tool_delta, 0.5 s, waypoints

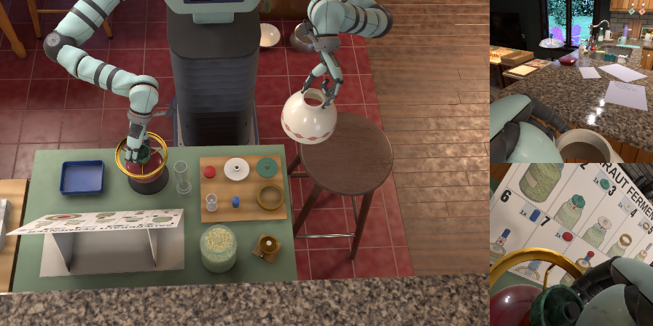R -253 1267 674, 0 100 0, -39 0 -92, 46, tips 20 10 105, 16 69 105, 2 67 105. L 215 966 675, -47 70 -54, -75 0 66, 33, tips 11 -7 105, 12 -69 105, 5 -38 52. Base. Camera 1432, 4 89 45, 100 -4 0

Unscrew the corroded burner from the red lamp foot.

R502500502500501469486t490535490i501476495m503489497 L500500499500500500485t503471495i504529493m500500500 B500500500
